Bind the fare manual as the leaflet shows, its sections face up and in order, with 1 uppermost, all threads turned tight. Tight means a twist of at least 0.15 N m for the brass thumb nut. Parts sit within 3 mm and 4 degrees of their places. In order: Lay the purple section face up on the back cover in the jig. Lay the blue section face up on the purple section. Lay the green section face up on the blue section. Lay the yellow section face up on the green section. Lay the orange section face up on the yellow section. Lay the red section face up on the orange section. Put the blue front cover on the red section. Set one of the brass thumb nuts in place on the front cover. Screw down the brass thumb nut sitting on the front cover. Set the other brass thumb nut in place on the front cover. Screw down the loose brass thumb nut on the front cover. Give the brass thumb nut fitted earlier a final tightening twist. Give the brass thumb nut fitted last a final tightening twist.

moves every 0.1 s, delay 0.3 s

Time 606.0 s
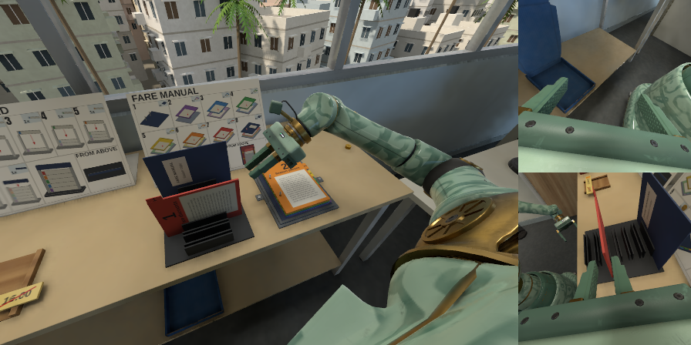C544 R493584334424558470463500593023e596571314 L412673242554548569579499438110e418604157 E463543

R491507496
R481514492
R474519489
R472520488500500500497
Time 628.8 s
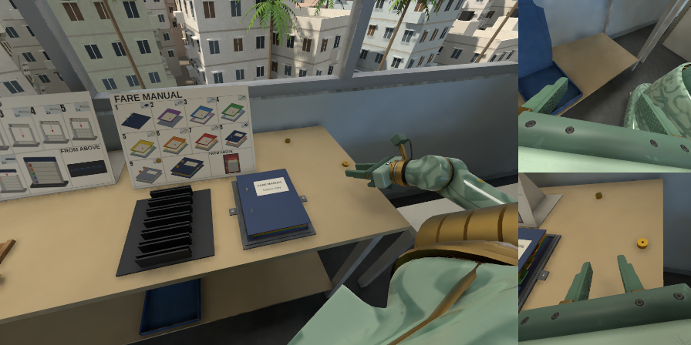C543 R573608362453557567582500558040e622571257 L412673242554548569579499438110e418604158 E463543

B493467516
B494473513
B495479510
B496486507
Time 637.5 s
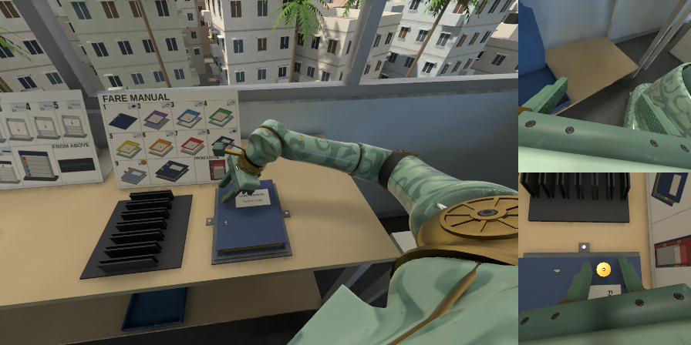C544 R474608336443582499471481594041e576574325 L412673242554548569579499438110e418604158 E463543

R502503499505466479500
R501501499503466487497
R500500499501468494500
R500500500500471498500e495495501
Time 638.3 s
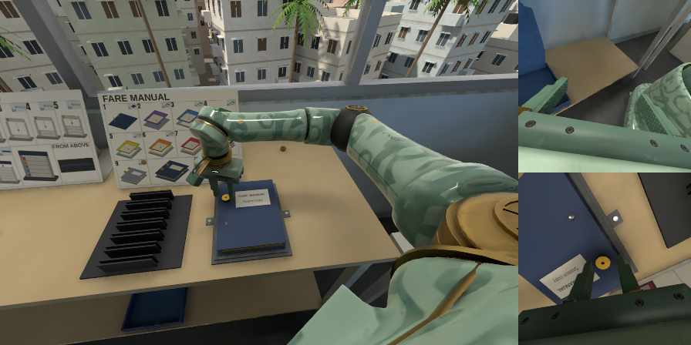C544 R475610337500600500401500517035e548555336 L412673242554548569579499438110e418604158 E463543

hold
hold
R502503500500500500497
R503507501500500500496
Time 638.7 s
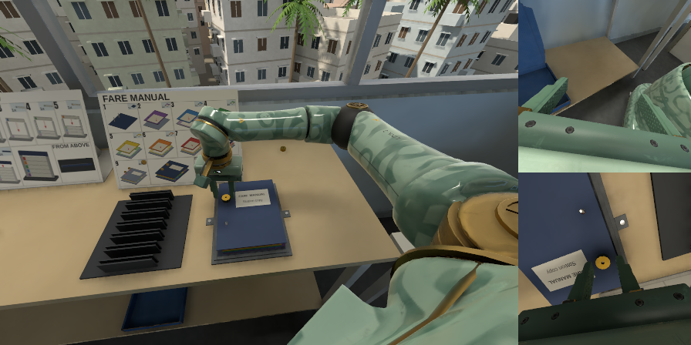C544 R475610337500600500400500501035e548553336 L412673242554548569579499438110e418604157 E463543

R503509501
R501508500500500500488
R500506500
R501505500500501499500
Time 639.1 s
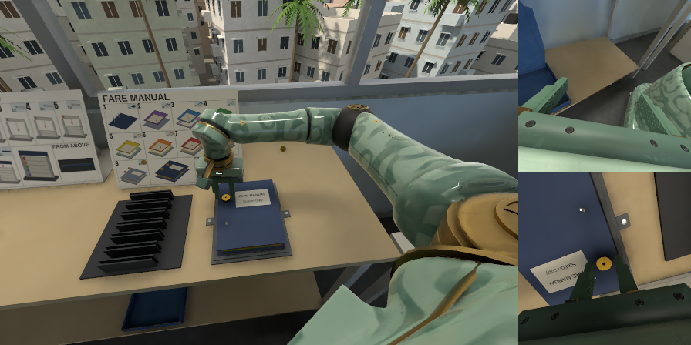C544 R476612337500600500400500501031e549554336 L412673242554548569579499438110e418604157 E463543

R501504500500508499500
R501503500500517500500
R501503500500533500500
R501502500500547500500
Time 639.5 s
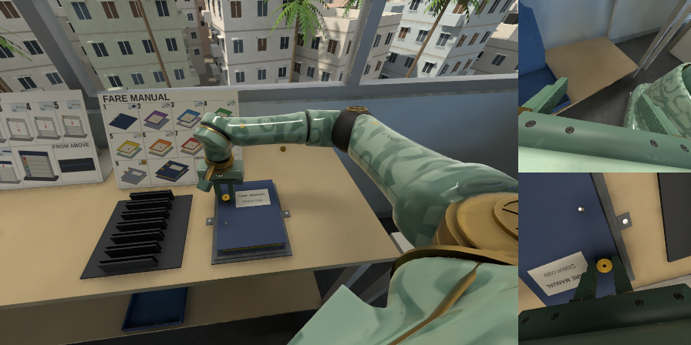C544 R476614337500600500400500503023e549555336 L412673242554548569579499438110e418604158 E463543

R500502500500553500500e500516496
R500502500500554500500
R500502500500554500500
R500502500500554501500e501509498
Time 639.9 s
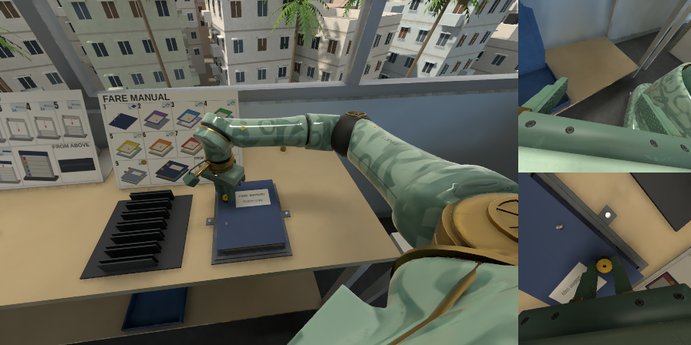C544 R476614337500600500416500554023e549558336 L412673242554548569579499438110e418604158 E463543

R500502500500554501500e501503499
R500502500500554500500
R500502501500554500500e500502500
R500502501500554500500e501499501
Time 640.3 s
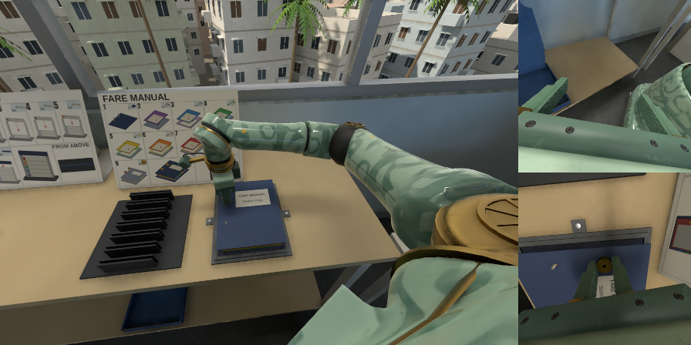C543 R476614337500600500483500598023e548563334 L412673242554548569579499438110e418604158 E463543

R501501501500554500500
R501501500500554500500e500501499
R501501500500554500500e500498501
R501501500500554500500e500499500
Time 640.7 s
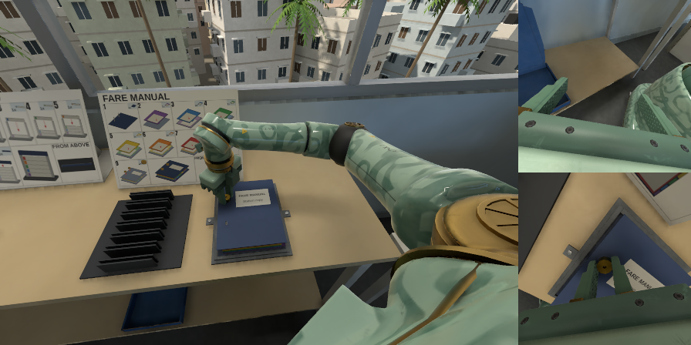C544 R476614337500600500560500580022e549563334 L412673242554548569579499438110e418604157 E463543

R501501500499554500500e500500500
R501501500499554500500e500500500
R501501500500554500500e500501500
R501501500500554500500e500501500
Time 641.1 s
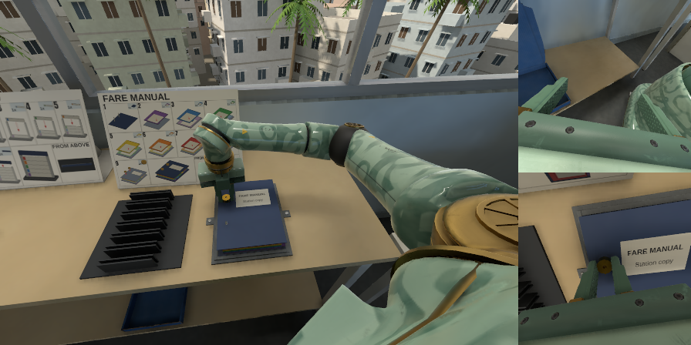C544 R476614337500600500599500511022e549564334 L412673242554548569579499438110e418604157 E463543

R501501500500554500500e500501500
R501501500499553500500e499501499
R501501500499553500500e499501499
R501501501500552500500
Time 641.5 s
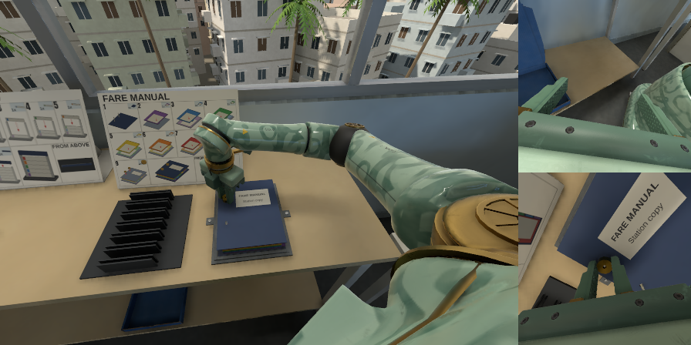C544 R476614337499600500576501435022e549563334 L412673242554548569579499438110e418604157 E463543

R501501501500541500500
R501501501500527500500
R501501501500514500500
hold
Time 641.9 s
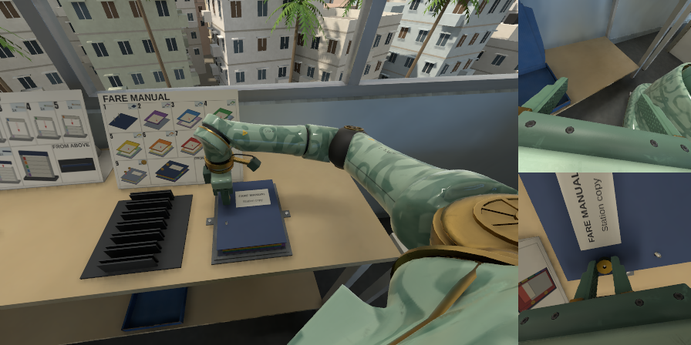C543 R476614337500600500516500401022e549565334 L412673242554548569579499438110e418604158 E463543

R501501501500501500500
hold
R500500500
hold
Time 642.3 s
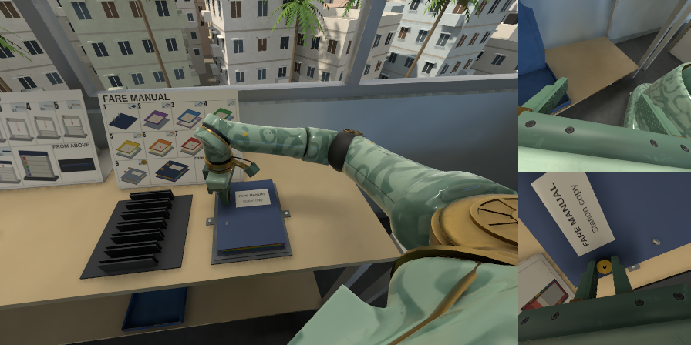C543 R476614337500600500491500400022e548567333 L412673242554548569579499438110e418604158 E463543

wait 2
R501500500500494500509
R501500501500485500500
R501500501500467500500
R500499500500451500500
R500499499501444500500
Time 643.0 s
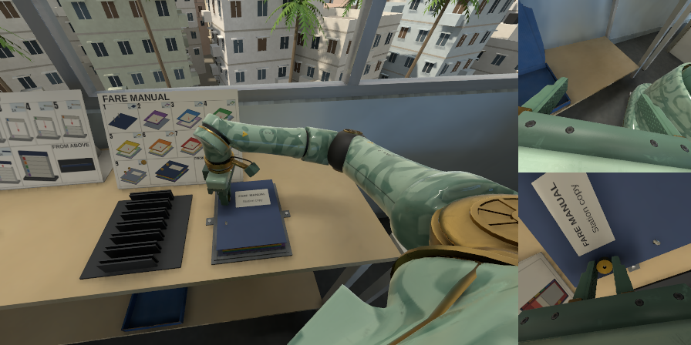C544 R476614337500600500494500400031e548566333 L412673242554548569579499438110e418604158 E463543

R500499499501442500500
R500500500500442500500
R500500500500442500500
R500499500501442500500
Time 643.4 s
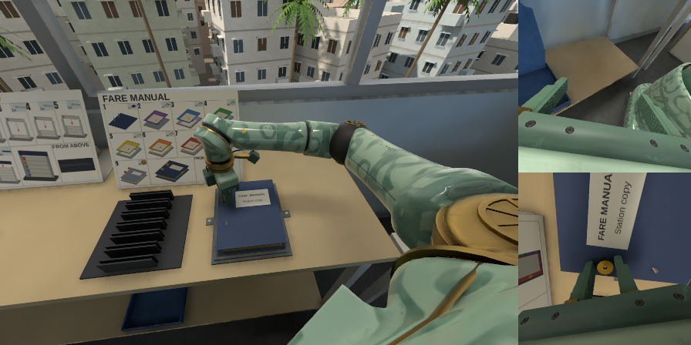C544 R476614337500600500556500417031e549562334 L412673242554548569579499438110e418604157 E463543

R500499500501443500500
R500499499500442500500
R500499499500442500500
R500499500500442500500
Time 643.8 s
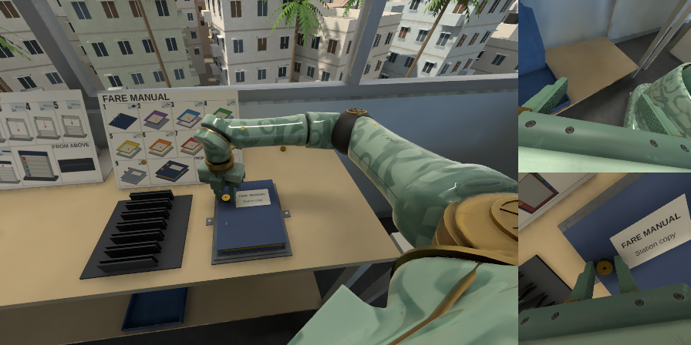C544 R476615337500600500598500481031e549556336 L412673242554548569579499438110e418604157 E463543

R500499500500442500500
R500499500500442500500
R500500499500442500500
R500500499500442501500
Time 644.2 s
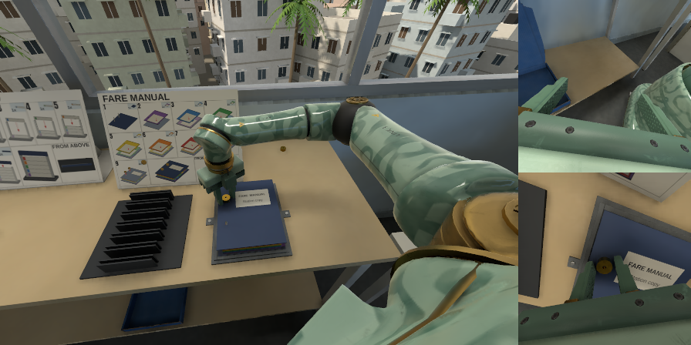C544 R476614337500600500570500572031e548550337 L412673242554548569579499438110e418604157 E463543

R500499500500442501500
R501499500501442500500
R501500499501442500500
R500499499500442500500
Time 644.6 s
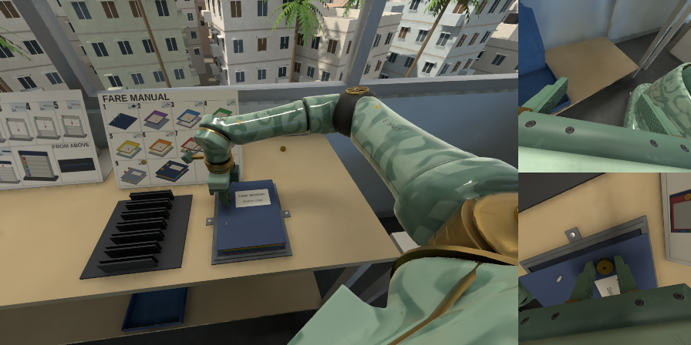C544 R476615337500600500488500599031e547546337 L412673242554548569579499438110e418604157 E463543

R500499500500444500500
R500500500500457500500
R500499500500473500488
R501499500500492500500
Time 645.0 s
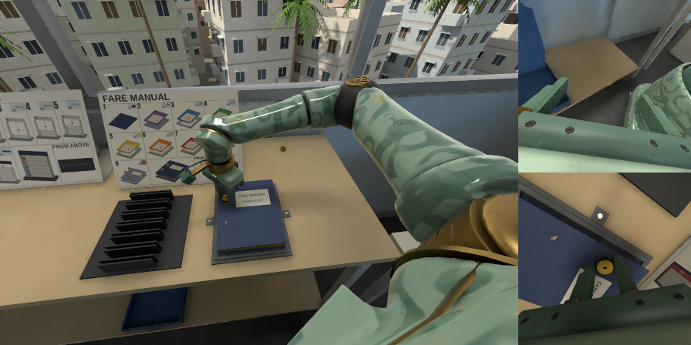C544 R476614337500600500416500554031e546541337 L412673242554548569579499438110e418604157 E463543

R500499500500510500500
R500500500500532500500
R500500500500550500500
R500500500500557500500
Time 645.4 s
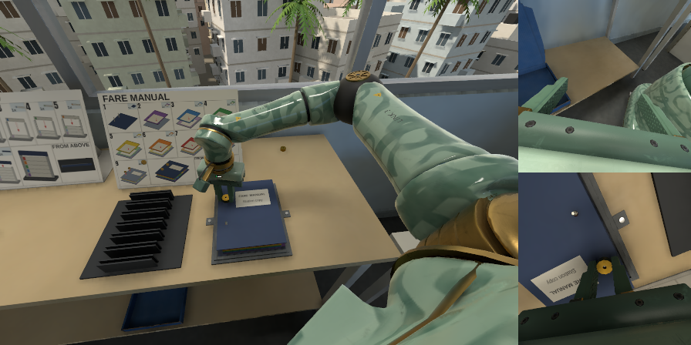C544 R476614337500600500401500513022e546539337 L412673242554548569579499438110e418604157 E463543

R500500500500558500500
R500500500500558500500
R500500500500558500500
R500500500500558501500
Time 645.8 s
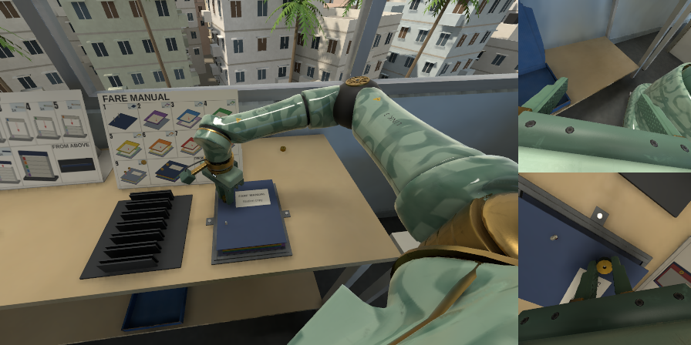C544 R476614337500600500429500571022e546542337 L412673242554548569579499438110e418604157 E463543

R500499500500558501500
R501499500499558500500
R501499500499558500500
R501499500500558500500
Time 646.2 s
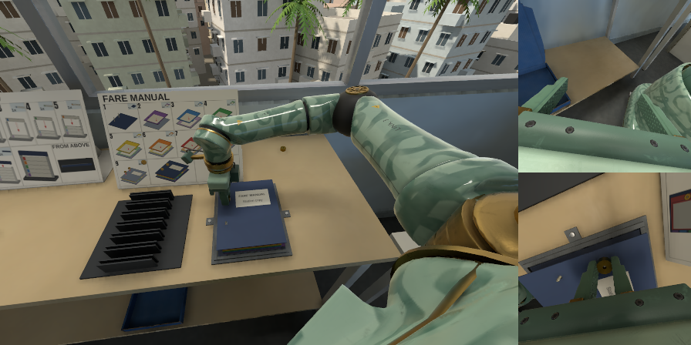C544 R476614337500600500510500599022e547546337 L412673242554548569579499438110e418604158 E463543

R500500500500558500500
R500500500500558500500
R501499500500558500500
R501500500500558500500
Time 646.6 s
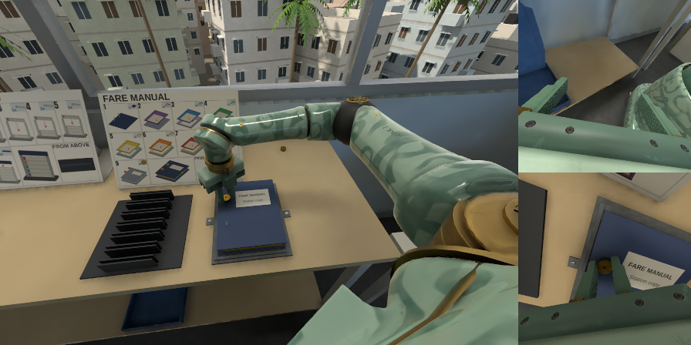C544 R476614337500600500584500555022e548551337 L412673242554548569579499438110e418604157 E463543

R501500500500558500500
R501500500500558500500
R501500500500559500500
R501500500500558501500
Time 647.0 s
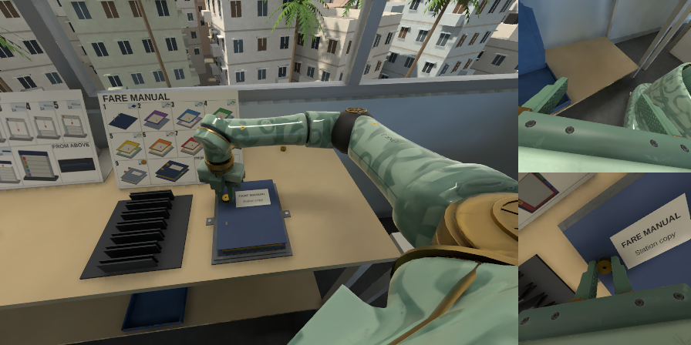C544 R476614337500600500595500470022e549557336 L412673242554548569579499438110e418604157 E463543

R501500500500556501500
R501500500499543500500
R501500500499528500500
R501500500500514500500
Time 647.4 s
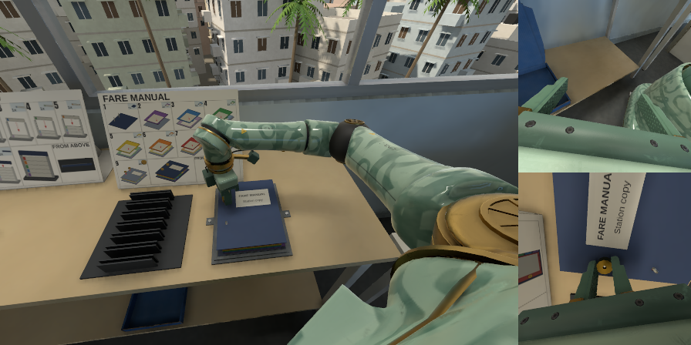C544 R476614337500600500537500407022e549562334 L412673242554548569579499438110e418604158 E463543

hold
hold
R501500500500494500509
R501500500500485500500
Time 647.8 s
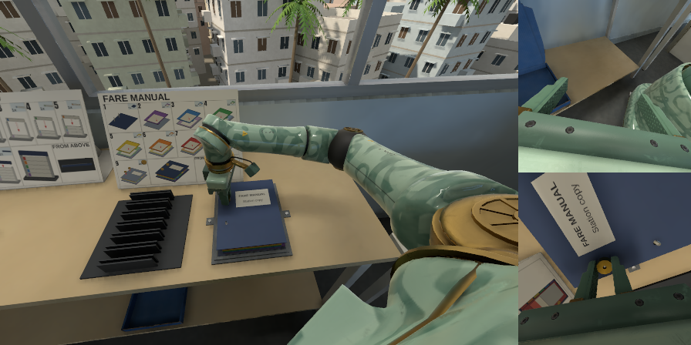C544 R476615337500600500491500400022e548566333 L412673242554548569579499438110e418604158 E463543

R501499500500467500500
R500499500501450500500
R500499499501443500500
R500499499500442500500
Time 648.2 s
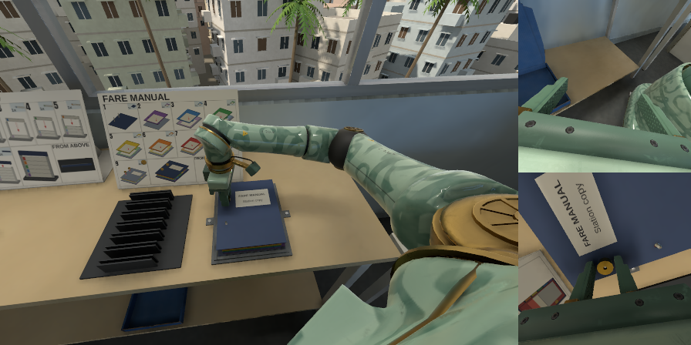C544 R476615337500600500500500400031e549565333 L412673242554548569579499438110e418604157 E463543

R500499500500442500500
R500500500500442500500
R500500499501442500500
R500499499501442500500
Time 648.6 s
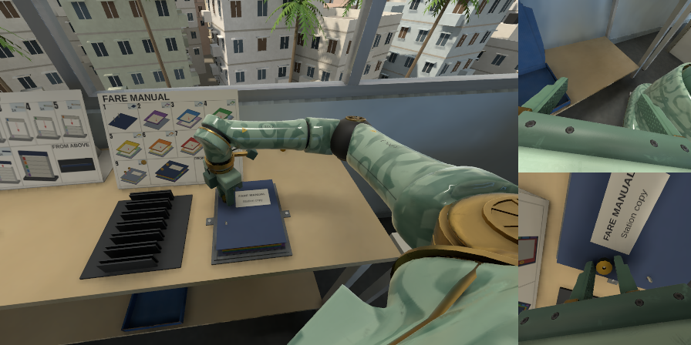C544 R476614337500600500573500432031e549559335 L412673242554548569579499438110e418604158 E463543

R500499499500442500500
R500499500500442500500
R500499500500442500500
R500499499500442500500
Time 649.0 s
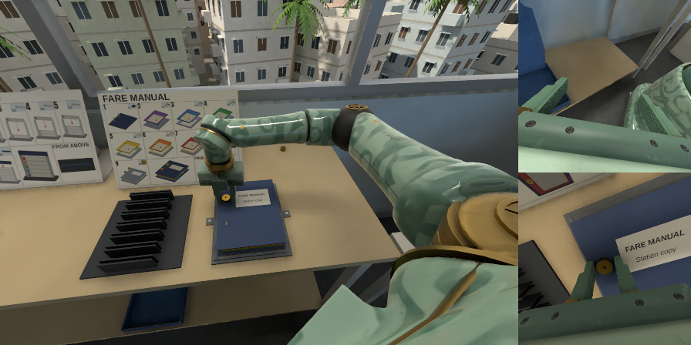C544 R476615337500600500599500513031e548554336 L412673242554548569579499438110e418604158 E463543

R500499499500442500500
R501499500501442500500
R501500500501442500500
R500500500500442500500
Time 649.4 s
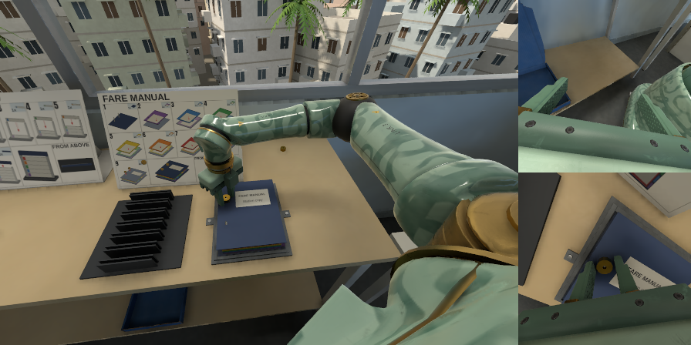C544 R476615337500600500552500586031e548548337 L412673242554548569579499438110e418604157 E463543

R500499500500442500500
R500499500500442500500
R500500499500442500500
R500499499500445500500
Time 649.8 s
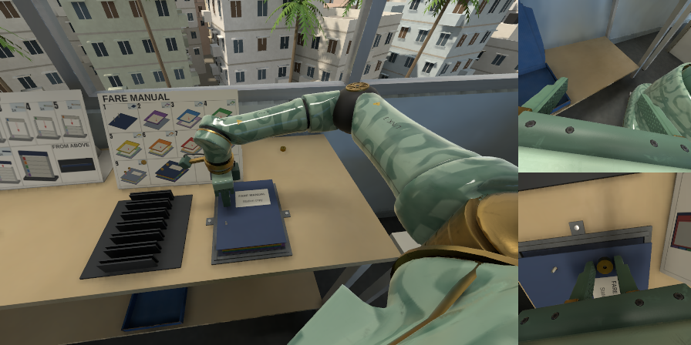C544 R476615337500600500466500594031e547544337 L412673242554548569579499438110e418604158 E463543

R500499500500458500500
R501500500500473500488
R500499500500492500500
R500499499500510500500
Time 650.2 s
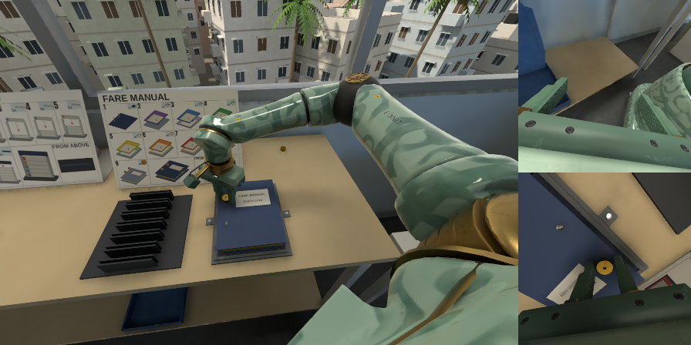C544 R476614337500600500406500535031e546540337 L412673242554548569579499438110e418604157 E463543

R500499499500532500500
R500499499500549500500
R500499499500556500500
R501499500499558500500
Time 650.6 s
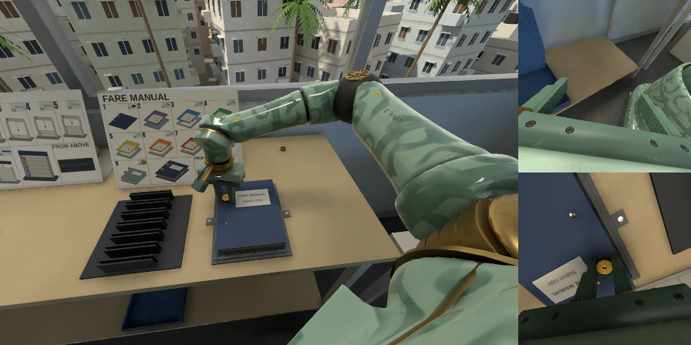C544 R476615337500600500402500520022e546539337 L412673242554548569579499438110e418604157 E463543

R501499500499558501500
R501499500500559500500
R500499500500558500500
R500499500500558500500
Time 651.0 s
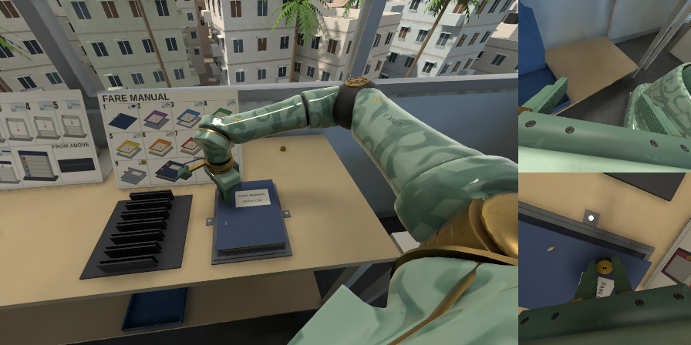C544 R476615337500600500446500584022e546543337 L412673242554548569579499438110e418604157 E463543

R501499500500558500500
R501499500500558500500
R501499500500558500500
R501499500500558500500
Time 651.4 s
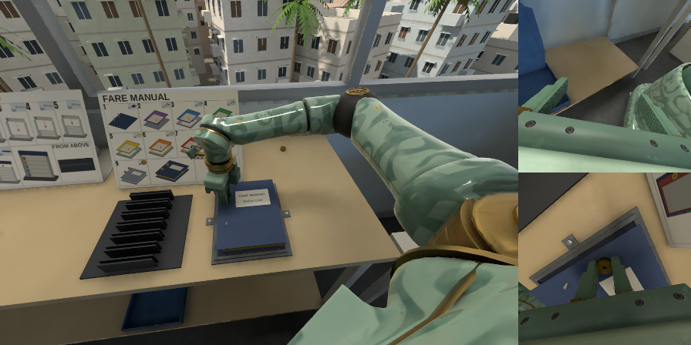C544 R476615337500600500521500598022e547547337 L412673242554548569579499438110e418604157 E463543

R501499500500558500500
R501499500500558500500
R501499500500558501500e502516497
R501499500500558501500
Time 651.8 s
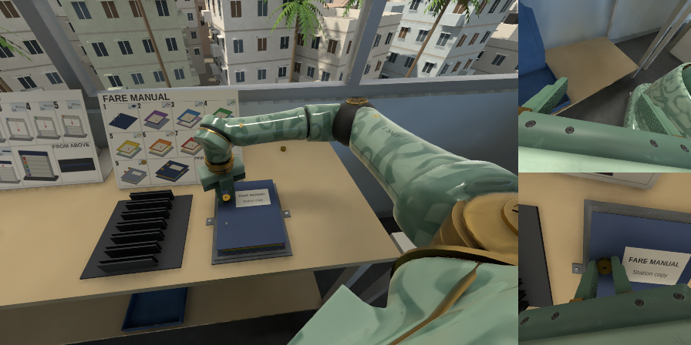C544 R476615337500600500594500535022e548552337 L412673242554548569579499438110e418604157 E463543

R501499500499557500500
R501499500499558500500
R501499500500558500500
R501499500500556500500
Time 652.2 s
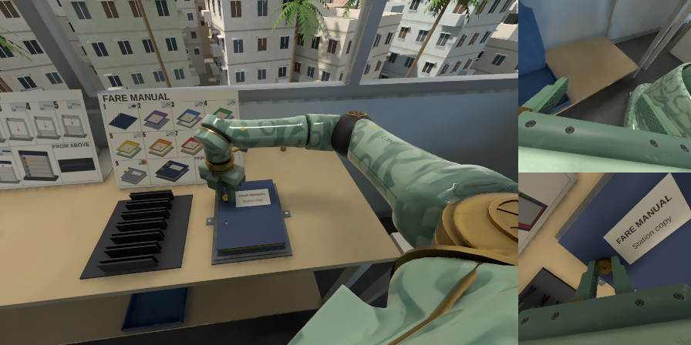C544 R476615337500600500591500459022e549558335 L412673242554548569579499438110e418604157 E463543

R501500500500543500500
R501500500500528500500
R501500500500514500500
hold
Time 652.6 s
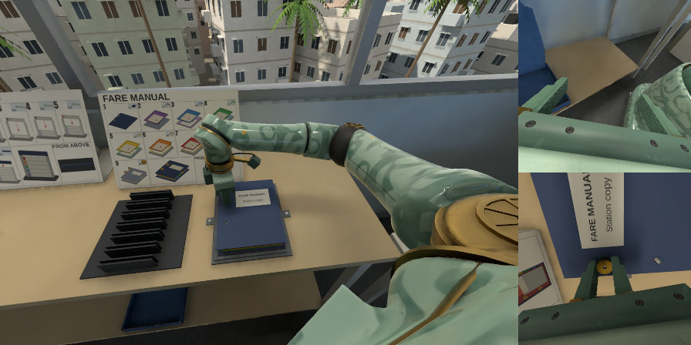C544 R476615337500600500517500401022e549564334 L412673242554548569579499438110e418604157 E463543

hold
R501500500500494500509
R501500500500485500500
R501499500500466500500
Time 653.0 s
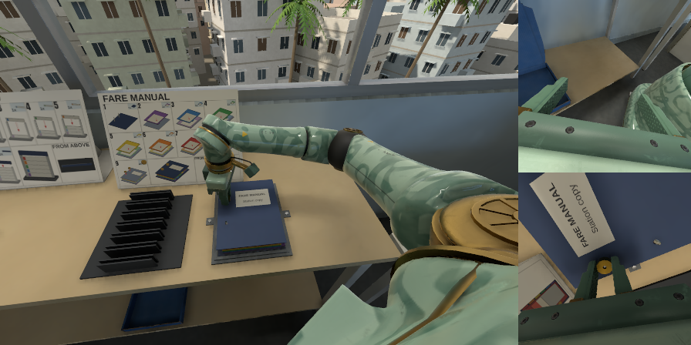C544 R476615337500600500490500400022e548566333 L412673242554548569579499438110e418604158 E463543

R500499499500450500500
R500499499500443500500
R500500500501442500500
R501500500501442500500
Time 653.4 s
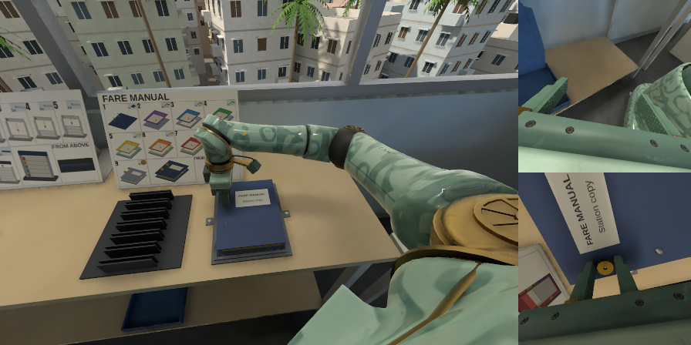C544 R476615337500600500516500401031e549564334 L412673242554548569579499438110e418604157 E463543

R501499499500442500500
R500499499500442500500
R500499499500442500500
R500499500501442500500
